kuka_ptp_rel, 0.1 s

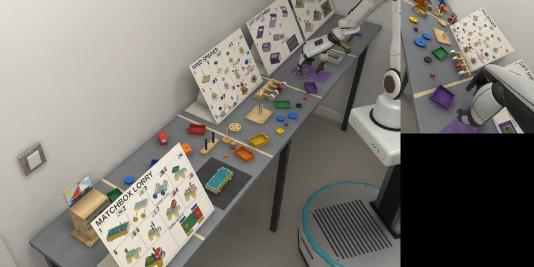R joints 92 21 121 -102 -45 57, 174 -503 81, -2 -17 -98, 97 -25 2, 39, tips 21 25 176, 21 108 178, 9 62 105, -14 57 94, -30 56 84. Torso joints 585. Base. Camera 1138 1134 1279, -18 -73 -66, -97 25 -2

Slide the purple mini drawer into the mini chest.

PTP_REL {A1 0.56, A2 -0.20, A3 0.02, A4 -0.62, A5 -0.87, A6 0.38}
GRIP(39.4)
